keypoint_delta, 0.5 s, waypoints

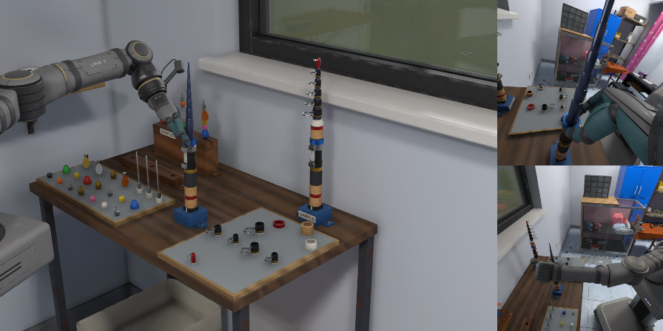R -147 541 1476, 46 89 7, 15 0 -99, 14, tips 12 20 104, 12 56 105, 6 38 53. Base. Camera 748, -1 38 92, 100 2 0

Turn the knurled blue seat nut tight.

R504500488481500530503500526t500496500i500504500m500500500 B500500500
